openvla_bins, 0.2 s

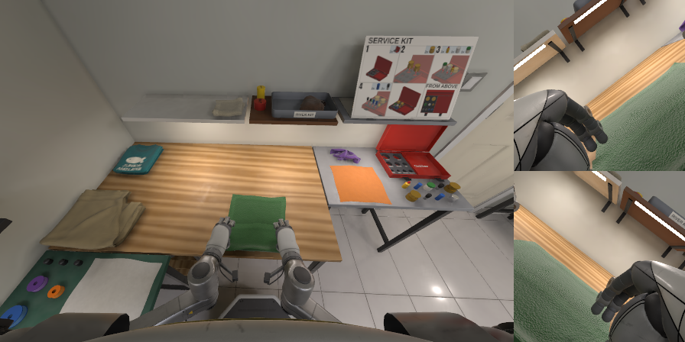R 89 264 708, -3 24 97, -6 -97 24, 44, tips 14 21 134, 25 81 136, 7 82 135, -11 82 132. L -113 257 714, 6 24 97, -12 96 -24, 44, tips 14 -21 134, 25 -81 135, 6 -81 135, -11 -81 131. Base. Head 0 48. Camera 737, 0 -67 -74

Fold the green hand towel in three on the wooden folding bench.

128 133 123 131 128 128 127 128 128 128 128 128 128 128 128 128 128 128 128 128 133 123 129 129 127 120 128 128 128 128 128 128 128 128 128 128 128 128 128 128 128 128 128
